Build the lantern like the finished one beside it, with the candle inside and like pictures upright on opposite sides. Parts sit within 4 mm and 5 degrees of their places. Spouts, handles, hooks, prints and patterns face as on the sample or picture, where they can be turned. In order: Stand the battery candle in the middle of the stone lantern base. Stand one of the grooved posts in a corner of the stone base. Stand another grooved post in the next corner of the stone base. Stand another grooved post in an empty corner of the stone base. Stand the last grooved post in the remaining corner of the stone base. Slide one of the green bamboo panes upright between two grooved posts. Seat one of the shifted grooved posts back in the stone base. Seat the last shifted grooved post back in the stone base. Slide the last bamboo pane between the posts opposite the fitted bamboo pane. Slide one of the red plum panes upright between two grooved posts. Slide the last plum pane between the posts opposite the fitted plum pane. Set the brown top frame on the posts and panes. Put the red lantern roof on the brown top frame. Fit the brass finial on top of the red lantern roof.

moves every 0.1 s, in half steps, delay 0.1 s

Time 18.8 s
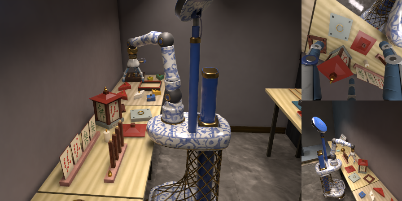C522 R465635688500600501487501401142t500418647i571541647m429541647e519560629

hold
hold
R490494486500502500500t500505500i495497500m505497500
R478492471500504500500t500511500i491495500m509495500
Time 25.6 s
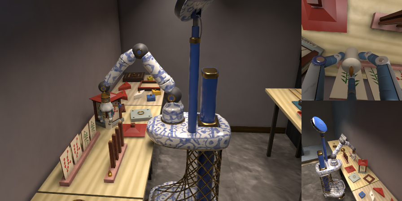C522 R422690632500600501450501414037t500473646i523513646m478513645e483573629

R581476570
R582482571
R582486571
R581486573i482487491m517490492
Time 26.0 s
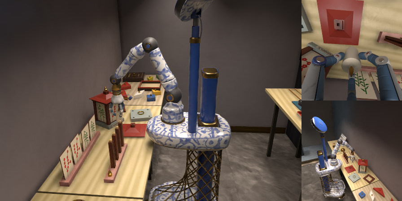C522 R439684646500600501450501413037t500473646i523513646m478513645e497566632

R576486577
R574488580
R568488586502500497500
R563486590
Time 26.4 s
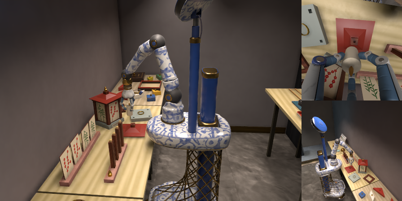C522 R457681662500600500450500413037t500472646i524513646m478513645e508563633

R553486595
R542486600
R527488604
R516492606
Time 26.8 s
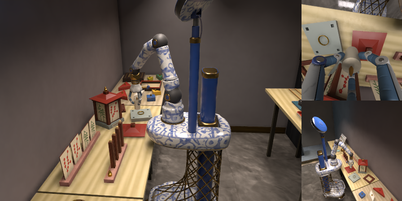C522 R469678683501600501450501413037t500472646i524513646m478513645e511563638

R506504607501500498500
R501518604t500516493m516490492
R499540585
R500560562
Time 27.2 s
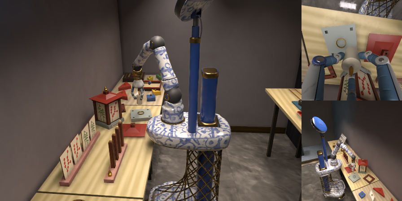C522 R471679706502600500450501413037t500472646i524513646m478513645e506568651

R498572539
R497576522
R499566509
R499546502
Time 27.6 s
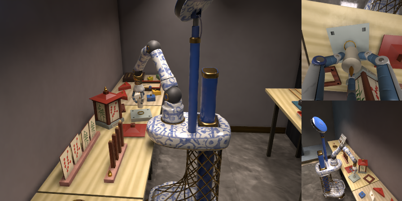C522 R471694716503600500450502413037t500473646i524513646m478513645e501577663

R498526499
R499512497
Rm515489493
hold
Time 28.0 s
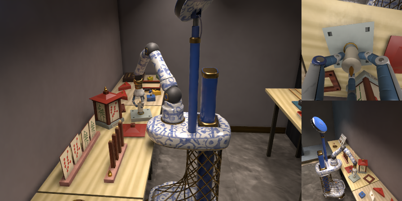C522 R471701716502600501450502413037t500473646i524513646m478513645e499580666

R500500500
R500500500
hold
hold
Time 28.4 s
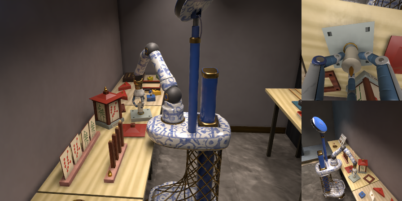C522 R471702716502600501450502413037t500473646i523513646m478512646e499580666

R501502503
R501506506501502498500
R501510506
R501512503
R502514501
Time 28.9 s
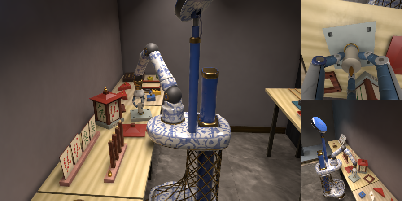C522 R471703717503600501449503414037t500473646i523513646m478512646e498581667

R502514501
R500514500
R500512500
hold
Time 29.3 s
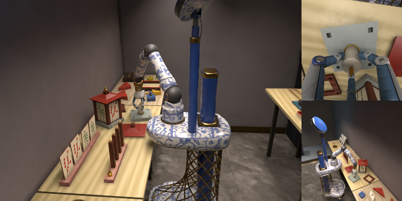C522 R472706717503600501449503414037t500473646i523513646m478512646e497583669

R500502500
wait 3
Rt500512496i486491494m512492495
R500500500t500504499i495497499m504497499
Rt500499500i501500500m499500500
Rt500499500i501500500m499501500
Rt500499500i501501500m499501500
Rt500498500i502501500m498501500
Rt500497500i502501500m497501500
Rm498501500
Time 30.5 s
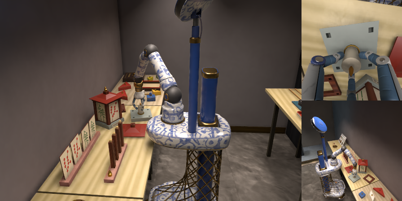C522 R472707717503600501449503414043t500470646i526514646m476514646e497584669

Ri502501500m497502500
Rt500499500i502502500
Rm498502500
hold
Ri501501500
Rt500499500m499501500
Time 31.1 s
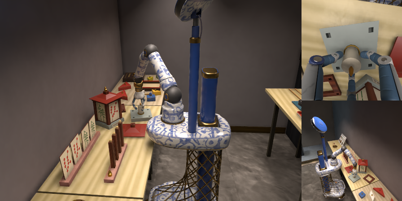C522 R472707717503600501449503414051t500467646i529517646m471517646e497584669

Rm499500501
R500496500
R500476500
R500450500
R499420497
R499402494498500499500
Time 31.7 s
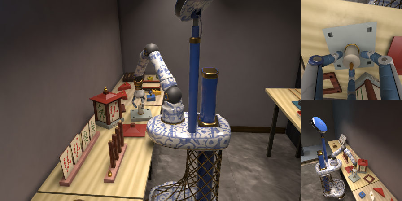C522 R472702717503600502449503414052t500466646i529517646m470517647e498581667

R495396482498498499500
R492398468498496499500t500502501i498499501m503499500
R486412445500494500500t500504501i496498501m505498500
R482428426499492502500t500504500m505498500
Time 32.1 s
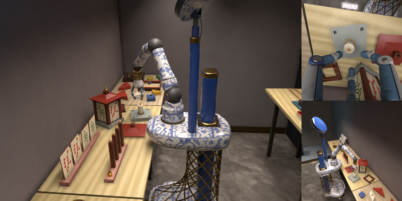C522 R471680713503600502450503413051t500466646i529517646m471516647e505571655

R480446407497492501500i497498499m503498499
R479462397498490499500t500508497i490494496m510494496
R477478394498490499500t500502500i496497499m503498499
R475488392497490501500t500507498i491495497m508495497
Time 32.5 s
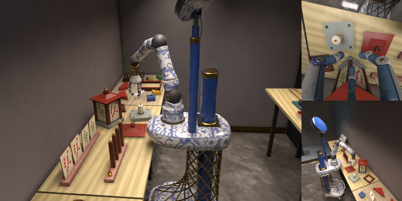C522 R466667695502600502456503410039t500471646i524514646m477513646e511563640

R475492392497490501500t500498501i504502502m496502502
R475494392497488501500t500498501
R475496390497488501500
R475496390497490501500m497502501
